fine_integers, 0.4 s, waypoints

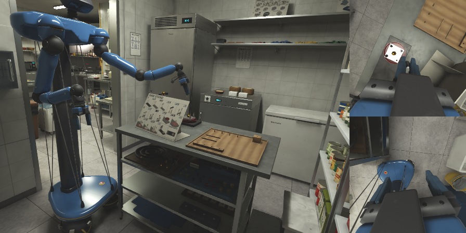R 268 -215 964, 15 0 -99, 8 -100 1, 94. L 767 417 1143, 41 3 -91, 8 -100 0, 14. Base. Camera 1198 -1173 1383, -31 91 -26, 94 33 5
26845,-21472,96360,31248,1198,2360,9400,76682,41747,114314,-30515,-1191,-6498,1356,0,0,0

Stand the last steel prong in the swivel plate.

26891,-21536,96355,31258,1198,2362,9400,76697,41608,114358,-30504,-1188,-6494,0,-153,1611,-118
